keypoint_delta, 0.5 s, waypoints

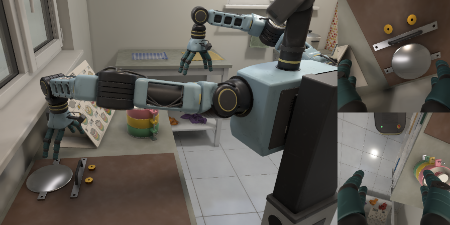R 126 334 1116, 0 100 0, -89 0 -46, 112, tips 19 -66 131, 19 66 131, -19 66 131, -19 -66 131. L -351 521 790, 0 100 0, -23 0 -97, 112, tips 19 84 120, 19 -83 120, -19 -83 120, -19 84 120. Base. Camera 636, 1 44 90, 100 -2 0

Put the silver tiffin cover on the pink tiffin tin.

R500500500 L449556443545500498450499503t500500500i500499500m500500500r500500500 B500500500
